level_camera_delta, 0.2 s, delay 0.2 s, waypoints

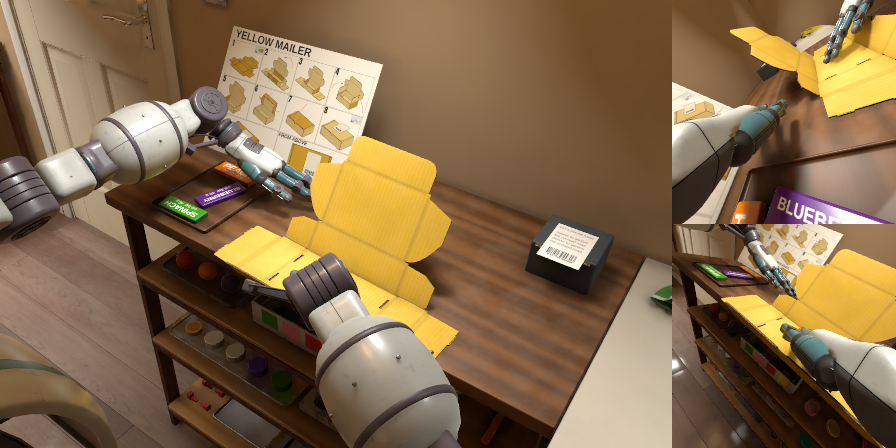R -43 791 757, -18 98 4, 27 0 96, 36, tips 73 128 91, 37 177 119, 7 191 125. L -139 803 1162, 15 99 -4, -95 16 27, 37, tips 73 -128 92, 37 -177 120, 6 -192 123. Base. Camera 1624, 0 59 81, 100 -1 0

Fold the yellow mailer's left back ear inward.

R500511500499500500498t500500500i500500500m499497503 L476499466501501500501t500500500i500500500m500500500
